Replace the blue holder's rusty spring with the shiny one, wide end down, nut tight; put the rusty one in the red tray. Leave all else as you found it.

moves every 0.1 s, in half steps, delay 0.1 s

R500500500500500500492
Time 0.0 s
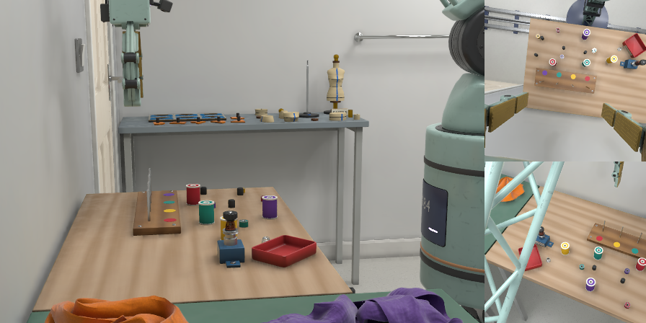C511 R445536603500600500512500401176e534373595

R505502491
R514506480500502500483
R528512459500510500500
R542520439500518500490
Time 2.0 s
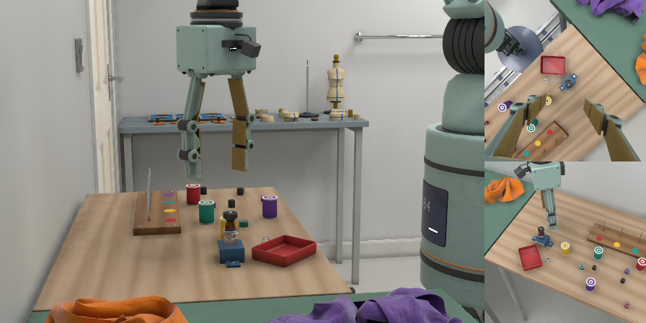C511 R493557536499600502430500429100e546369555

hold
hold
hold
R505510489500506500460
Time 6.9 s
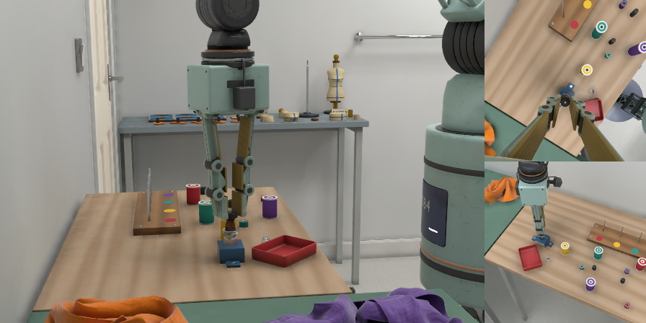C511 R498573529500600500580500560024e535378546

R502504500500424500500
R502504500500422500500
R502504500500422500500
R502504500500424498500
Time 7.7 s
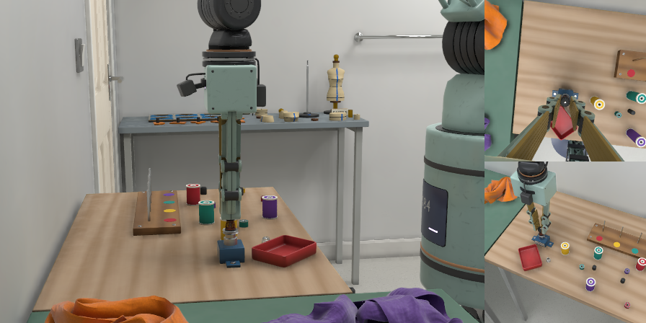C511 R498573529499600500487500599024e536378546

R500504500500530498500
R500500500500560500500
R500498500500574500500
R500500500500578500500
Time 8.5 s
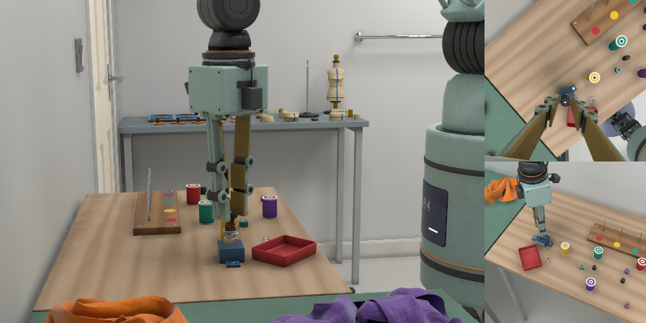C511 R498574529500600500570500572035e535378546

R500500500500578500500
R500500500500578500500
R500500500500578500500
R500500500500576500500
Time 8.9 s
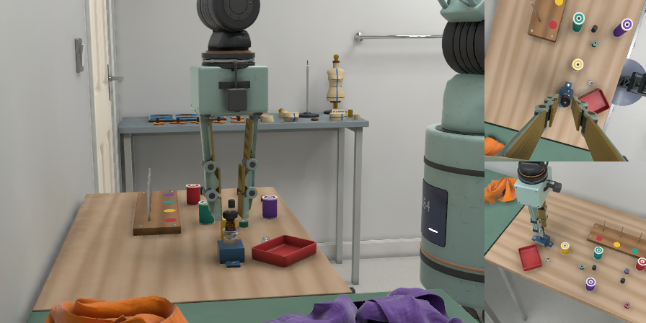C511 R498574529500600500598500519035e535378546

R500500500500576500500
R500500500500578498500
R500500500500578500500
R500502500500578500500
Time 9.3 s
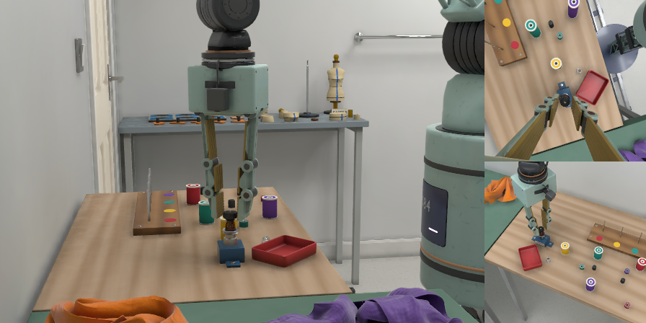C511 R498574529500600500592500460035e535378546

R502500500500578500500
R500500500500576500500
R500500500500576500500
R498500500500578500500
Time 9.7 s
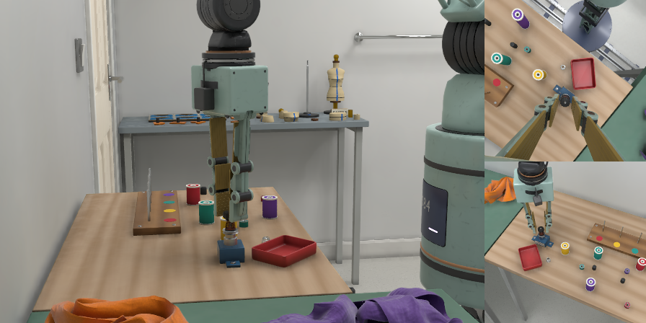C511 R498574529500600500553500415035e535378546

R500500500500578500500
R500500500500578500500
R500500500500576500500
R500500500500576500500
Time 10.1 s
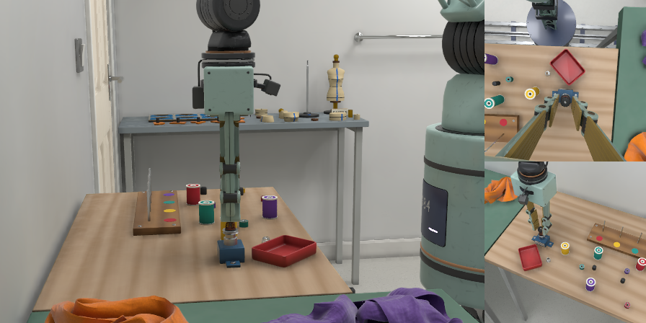C511 R498574529500600500495500400035e535379545

R500500500500578500500
R500500500500578500500
R500500500500578500500
R500500500500578500500
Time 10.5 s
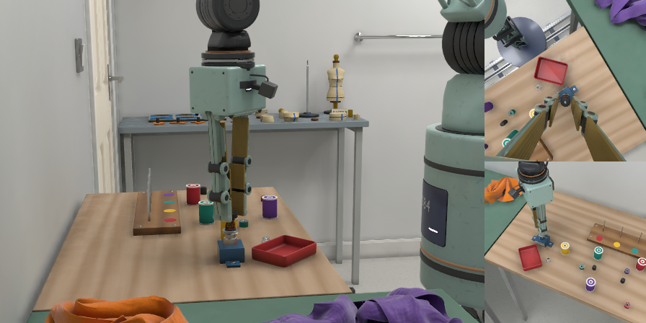C511 R498574529500600500440500420035e535379545

R500500500500578500500
R500500500500576500500
R500500500500576500500
R500500500500578500500
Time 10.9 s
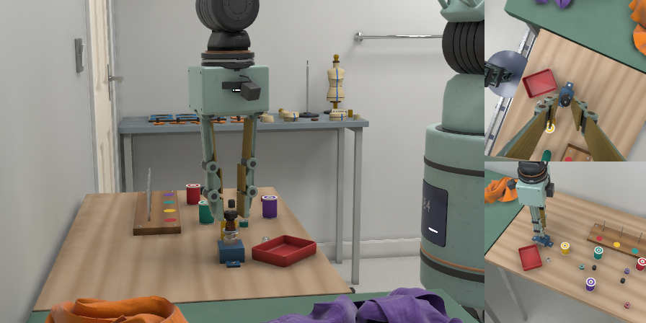C511 R498574529500600500405500468035e535379545

R500500500500578500500
R500500500500578500500
R500500500500578502500
R500500500500568502500
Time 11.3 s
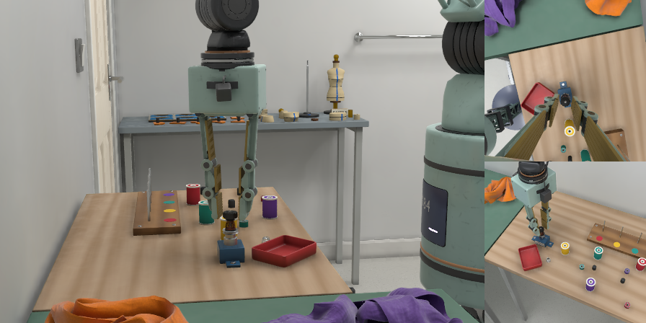C511 R498574529500600500404500528035e535379546

R500500498500554500500
R500500500500536500500
R500500500
R500500500500502500500
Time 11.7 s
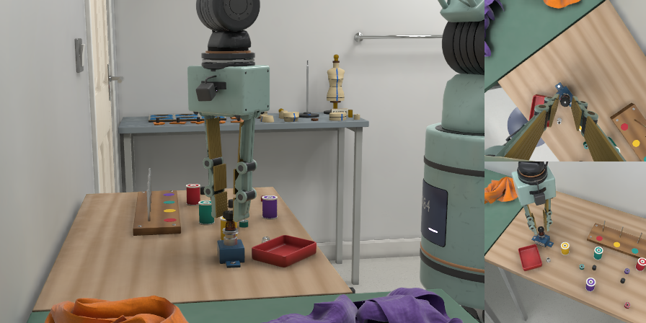C511 R498574529500600500420500561035e535379545

hold
R500500500500500500485
hold
hold
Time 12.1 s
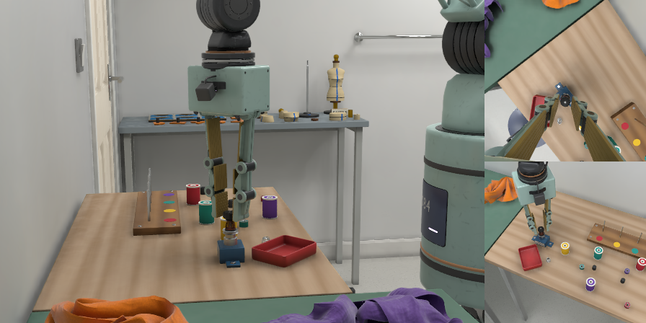C511 R498574529500600500421500561028e535379545

hold
hold
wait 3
R500500500500466500500
R500500500500432500500
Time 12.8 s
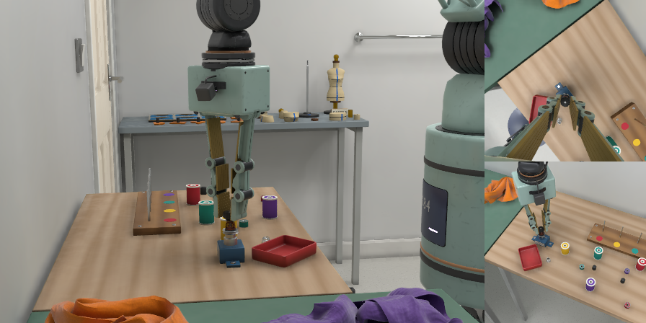C511 R498574529500600500418500558024e535378545

R500500500500422500500
R500500500500422498500
R500500500500422498500
R500500500500422500500
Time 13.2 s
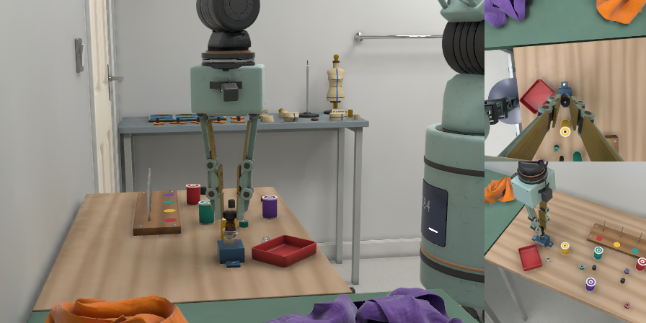C511 R498574529500600500400500501024e535378545

R500500500500422500500
R500500500500422500500
R500500500500422500500
R500500500500422500500
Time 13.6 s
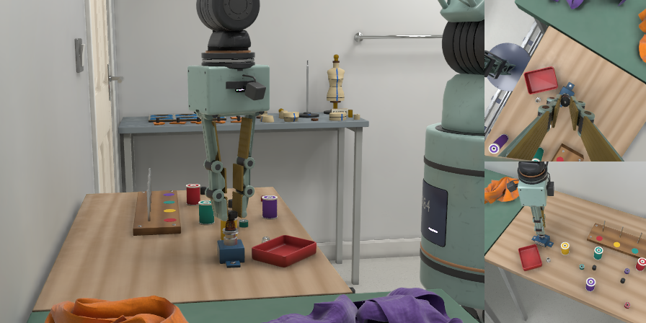C511 R498574529500600500417500444024e535378546

R500500500500422500500
R500500500500422500500
R500500500500422500500
R500500500500422500500
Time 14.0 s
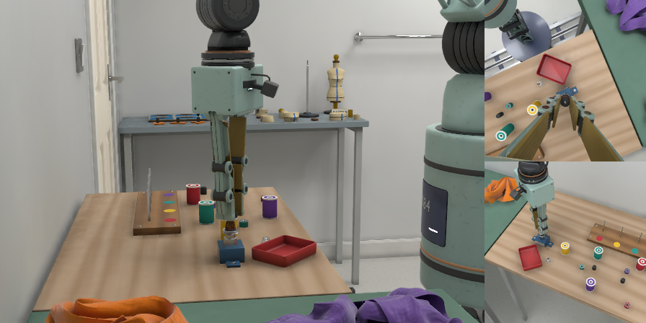C511 R498574529500600500464500407024e535378546

R500500500500422500500
R500500500500422500500
R500500500500422500500
R500500500500422500500
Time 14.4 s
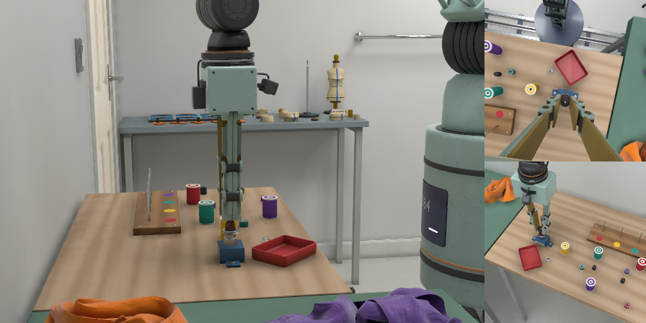C511 R498574529500600500524500403024e535378546

R500500500500422500500
R500500500500420500500
R500500500500422500500
R500500500500422502500
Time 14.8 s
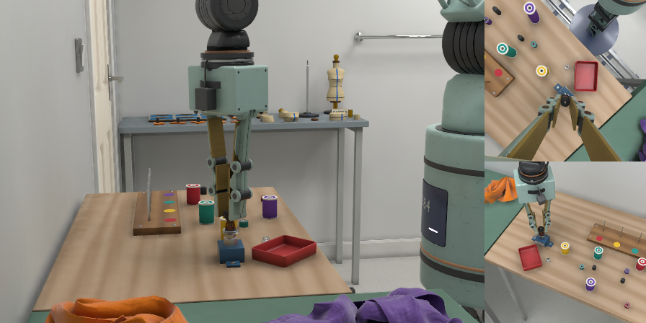C511 R498574529500600500575500434024e535379546

R500500500500422500500
R500500500500422500500
R500500500502422500500
R500500500500422502500
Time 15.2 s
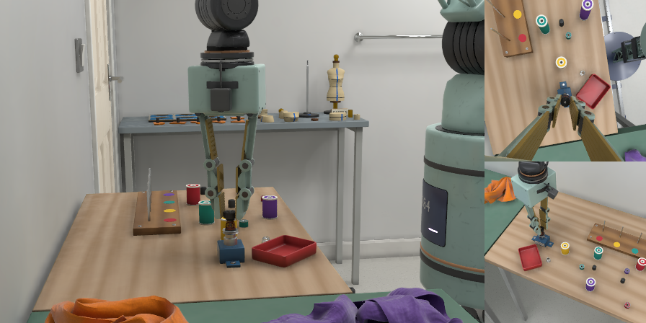C511 R498574529500600500599500489024e535378546

R500500500500422500500
R500500500500422500500
R500500500500422500500
R500500500500422500500
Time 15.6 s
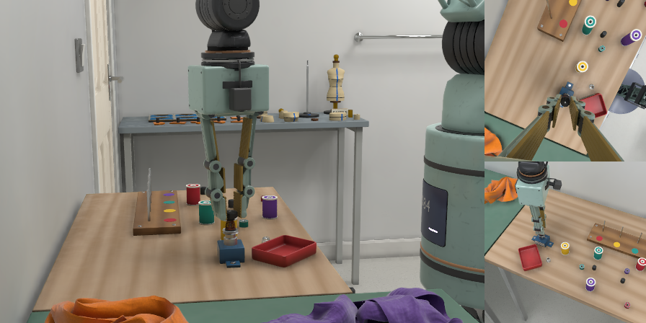C511 R498574529500600500588500547024e535378545

R500500500500422500500
R500500500500422500500
R500500500500422500500
R500500500500422500500
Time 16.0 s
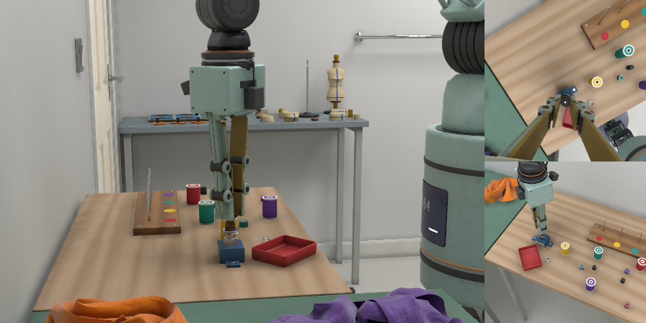C511 R498574529500600500545500589024e535378545

R500500500500422500500
R500500500500434500500
R500500500500450500511
R500500500500474500500
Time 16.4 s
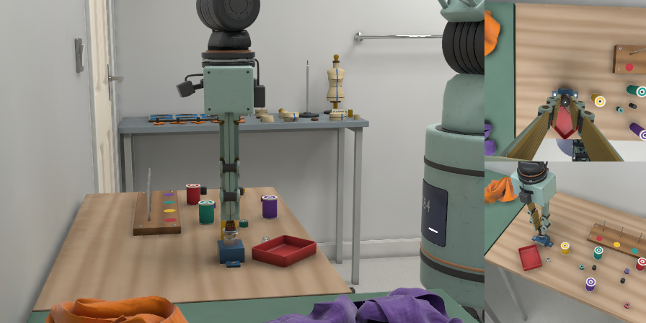C511 R498574529500600500493500600024e535378545

R500500500500500500500
R500500500500532500500
R500500500500562500500
R500500500500576500500
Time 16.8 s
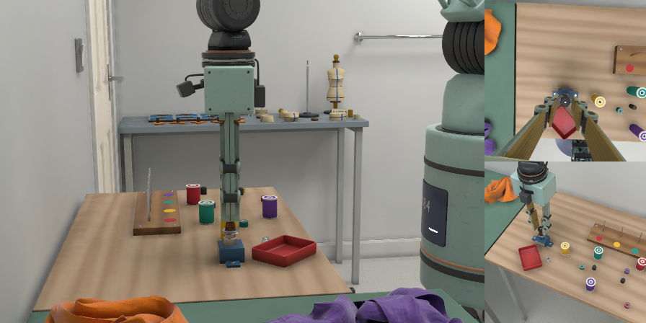C511 R498574529500600500503500600035e535378545

R500500500500578500500
R500500500500578500500
R500500500500578500500
R500500500500578500500
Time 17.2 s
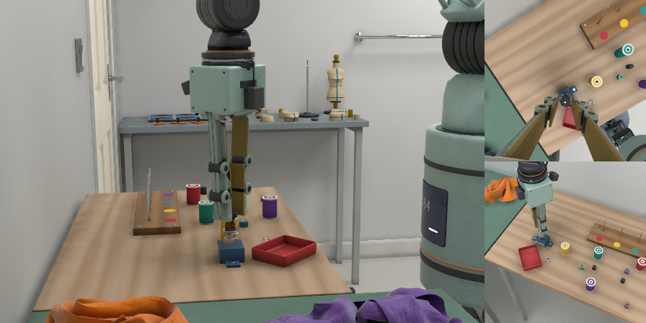C511 R498574529500600500560500580035e535378545

R500500500500578500500
R500500500500578500500
R500500500500576500500
R500500500500578500500
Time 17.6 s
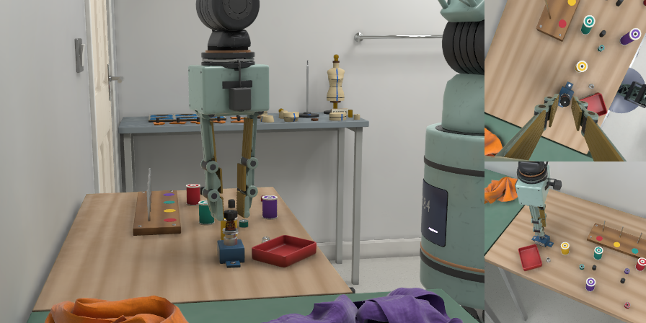C511 R498574529500600500595500532035e535378546

R500500500500578500500
R500500500500578500500
R500500500500576500500
R500500500500576500500
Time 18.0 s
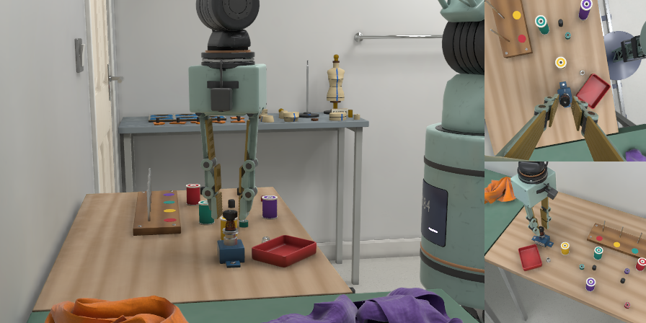C511 R498574529500600500596500473035e535378546

R500500500500578500500
R500500500500578500500
R500500500500578500500
R500500500500578500500
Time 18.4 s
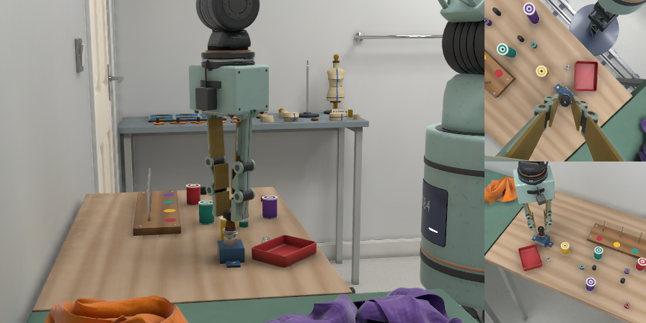C511 R498574529500600500564500423035e535378546

R500500500500576500500
R500500500500576500500
R500500500500578500500
R500500500500578500500
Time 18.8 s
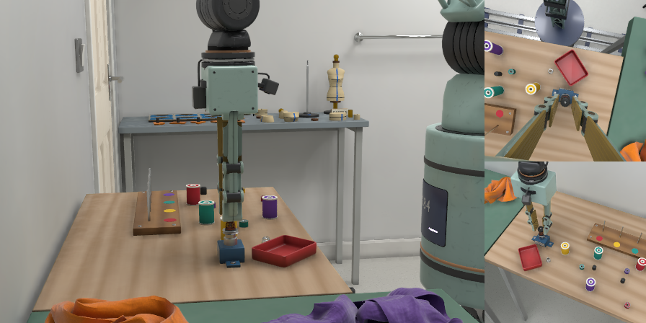C511 R498574529500600500509500400035e535378546

R500500500500578500500
R500500500500578500500
R500500500500576500500
R500500500500576500500
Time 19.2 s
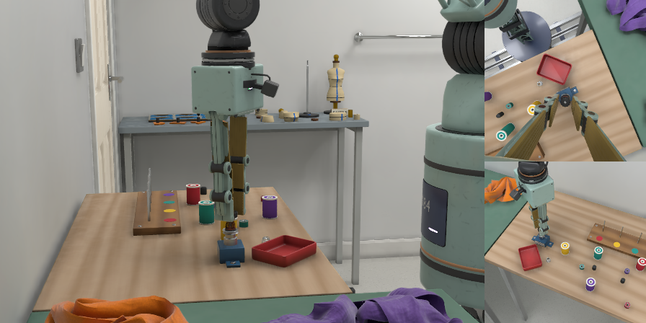C511 R498574529500600500451500413035e535378546

R500500500500578500500
R500500500500578500500
R500500500500578500500
R500500500500576500500
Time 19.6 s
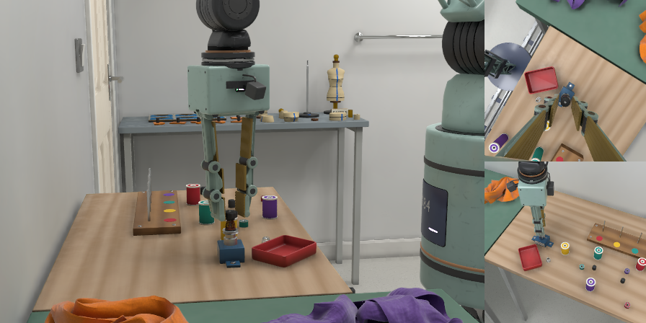C511 R498574529500600500410500456035e535378546

R500500500500576500500
R500500500500578500500
R500500500500578500500
R500500500500576500500
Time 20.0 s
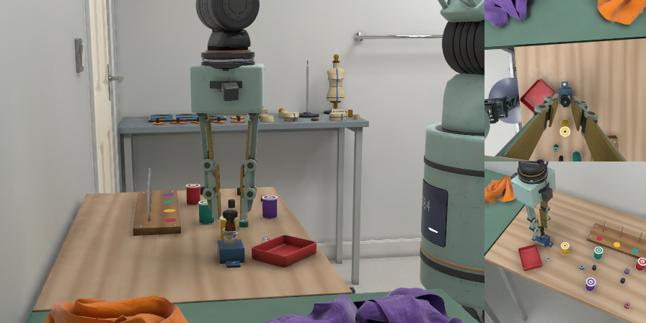C511 R498574529500600500401500515035e535378546

R500500500500568500500
R500500500500554500500
R500500500500534500500
hold
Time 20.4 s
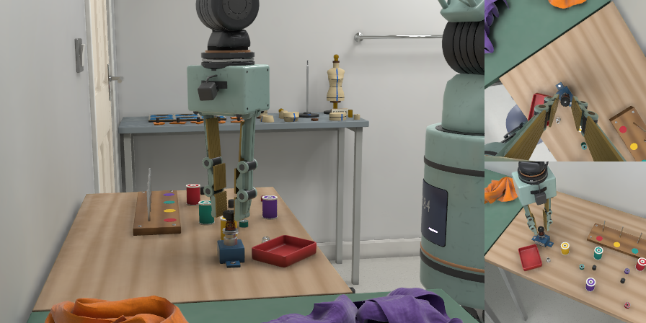C511 R498574529500600500419500558035e535378546

hold
R500500500500498500485
hold
hold
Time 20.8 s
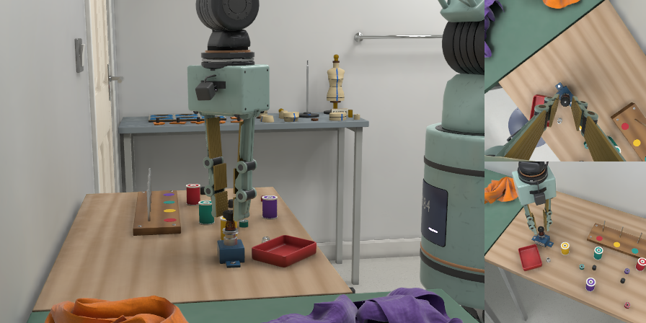C511 R498574529500600500420500560030e535378546

hold
hold
R500500500500500500495
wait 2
R500500500500466500500
R500500500500434500500
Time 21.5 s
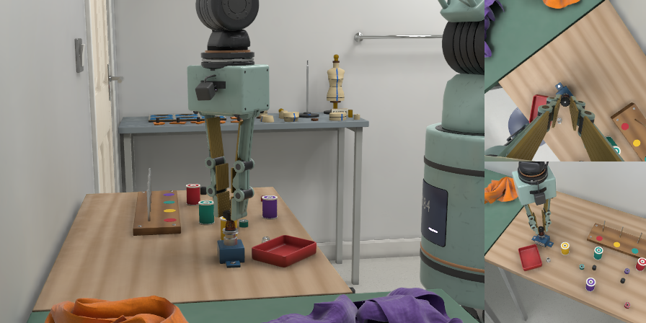C511 R498574529500600500420500560024e535378546

R500500500500422500500
R500500500500422500500
R500500500500422500500
R500500500500422500500
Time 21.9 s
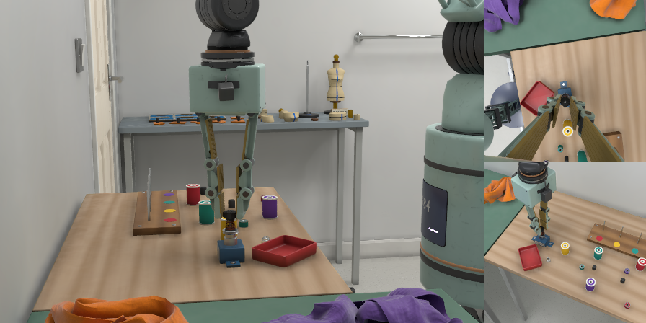C511 R498574529500600500400500509024e535378546

R500500500500422500500
R500500500500422500500
R500500500500422500500
R500500500500422500500
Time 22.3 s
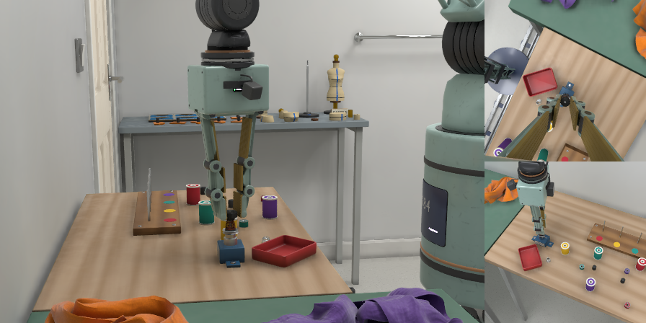C511 R498574529500600500413500450024e535378546

R500500500500422500500
R502500500500422500500
R502500500500422500500
R502500500500422500500
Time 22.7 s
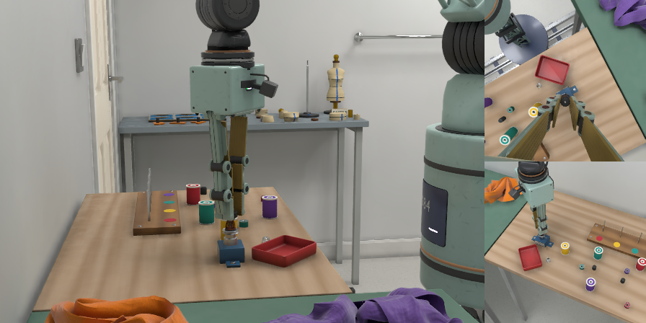C511 R498574529500600500457500410024e535378546

R500500500500422500500
R500500500500422500500
R500500500500422498500
R502500500500422500500
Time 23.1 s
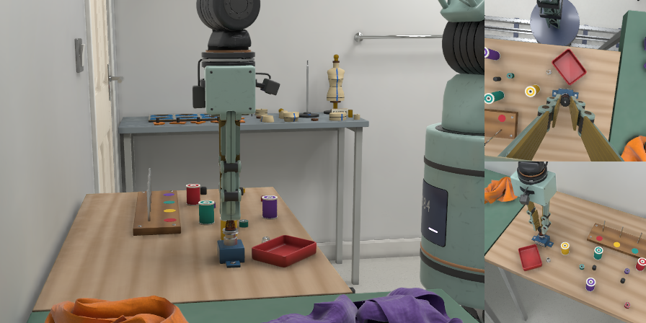C511 R498574529500600500516500401024e535378546

R502500500500422500500
R502500500500422500500
R500500500500422498500
R500500502500422500500
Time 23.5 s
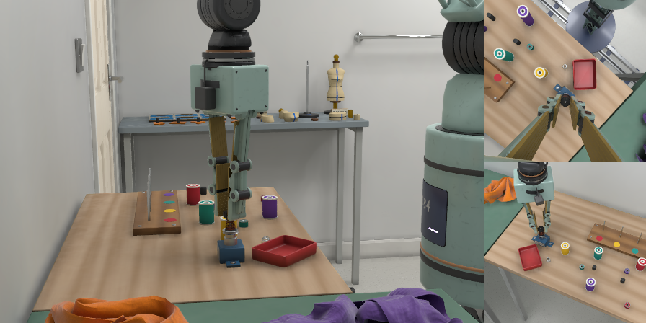C511 R498574529500600500570500428024e535378546

R500500502500422500500
R500500500500422500500
R500500500500422500500
R500500500500422500500
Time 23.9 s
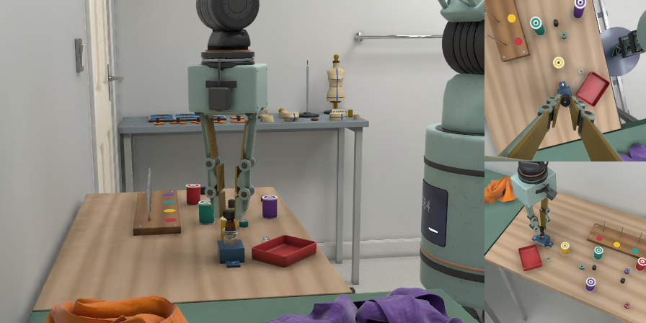C511 R498574529500600500598500481024e535378546

R500500502502422500500
R500500502500422500500
R500500500500422500500
R500500500500422500500
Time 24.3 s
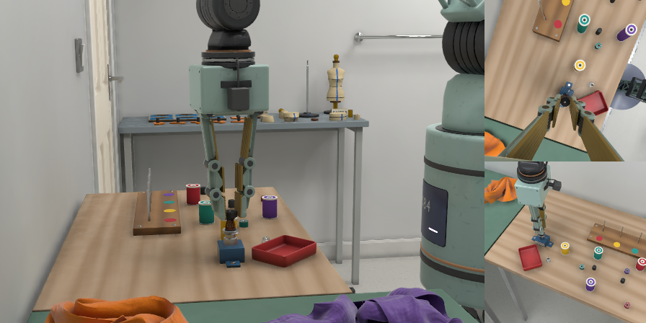C511 R498574529500600500591500540024e535378546

R500500500502422502500
R500500502500422500500
R500500500500422498500
R500500500500422500500
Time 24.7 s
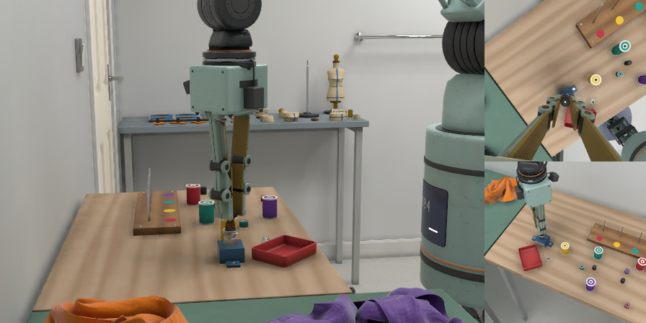C511 R498574529500600500552500586024e535378546

R500500500500422502500
R500500500500434500500
R498500500500452498510
R498500500500476500500
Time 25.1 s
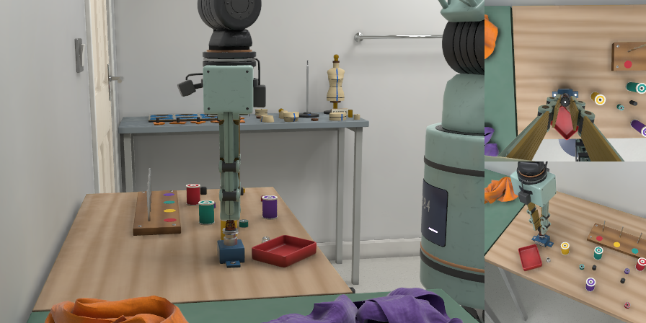C511 R498574529500600500497500600024e535378546

R500500500500500500500
R500500500500532500500
R500500500500562500500
R500500500500576500500
